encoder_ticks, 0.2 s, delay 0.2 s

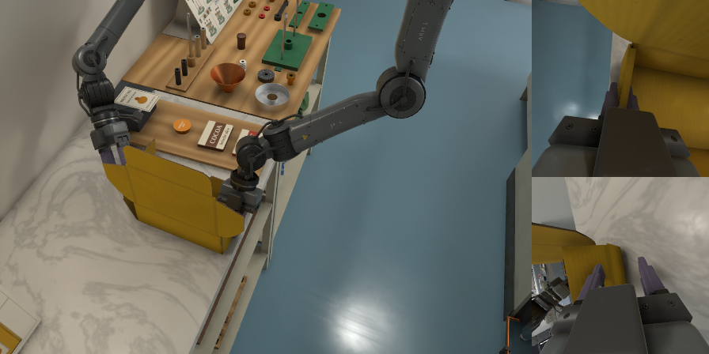R joints 22 31 -34 55 -47 4 67, 533 -227 89, 38 63 -68, 16 -76 -62, 62. L joints 18 12 -64 67 13 -56 65, 470 76 27, 48 10 -87, 20 -98 0, 14. Torso joints 671. Base. Camera 1053 523 1078, -56 -35 -75, -57 82 5
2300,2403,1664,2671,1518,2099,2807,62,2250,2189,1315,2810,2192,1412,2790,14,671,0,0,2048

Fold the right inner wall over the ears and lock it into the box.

2281,2358,1679,2676,1504,2133,2831,62,2252,2184,1298,2790,2208,1430,2792,9,671,0,0,2048
